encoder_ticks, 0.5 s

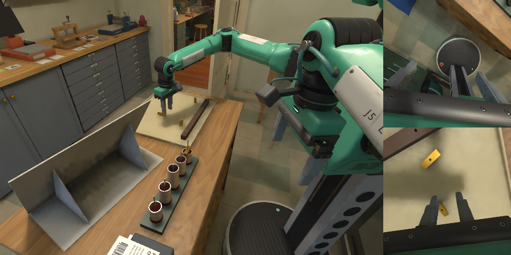R joints 93 59 -101 97 -89 81 -102, 597 -368 83, 0 0 -100, 64 77 0, 32. L joints 111 54 -72 136 125 -104 88, 332 208 330, 0 0 -100, 0 -100 0, 110. Torso joints 643. Base. Camera 556 487 614, -8 -80 -60, -100 7 3
3101,2714,902,3154,1030,2972,893,32,3313,2665,1229,3595,3467,863,3051,110,643,0,0,2048

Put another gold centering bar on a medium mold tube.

3079,2718,907,3079,1031,2958,588,32,3313,2664,1229,3595,3467,863,3051,110,643,0,0,2048
